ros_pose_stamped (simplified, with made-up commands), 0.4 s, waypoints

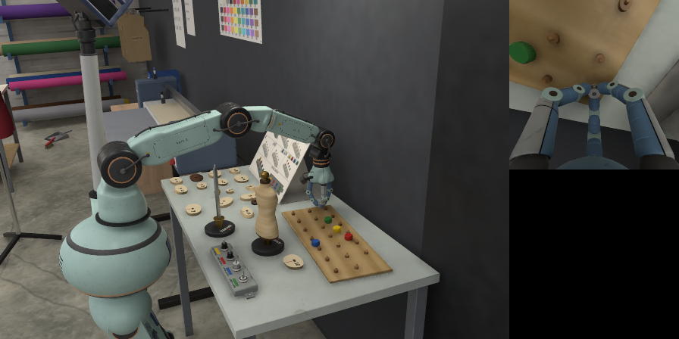R 688 29 36, -1 0 -100, 24 97 -1, 12, tips 0 -14 145, 13 7 146, -12 7 146. Base. Camera -75 -1384 782, 32 88 -35, 93 -35 -5
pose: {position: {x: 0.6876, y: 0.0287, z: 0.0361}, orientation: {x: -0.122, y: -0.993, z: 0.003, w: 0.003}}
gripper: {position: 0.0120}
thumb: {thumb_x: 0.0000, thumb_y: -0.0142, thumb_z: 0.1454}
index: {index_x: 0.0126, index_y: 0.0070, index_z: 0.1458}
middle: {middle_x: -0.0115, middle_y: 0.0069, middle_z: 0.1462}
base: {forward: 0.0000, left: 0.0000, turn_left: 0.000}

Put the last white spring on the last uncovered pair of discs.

pose: {position: {x: 0.6709, y: -0.0034, z: 0.0755}, orientation: {x: -0.141, y: -0.990, z: 0.003, w: 0.003}}
gripper: {position: 0.0000}
thumb: {thumb_x: 0.0000, thumb_y: -0.0034, thumb_z: 0.1398}
index: {index_x: -0.0032, index_y: -0.0013, index_z: 0.1368}
middle: {middle_x: 0.0036, middle_y: -0.0018, middle_z: 0.1368}
base: {forward: 0.0001, left: 0.0000, turn_left: 0.000}
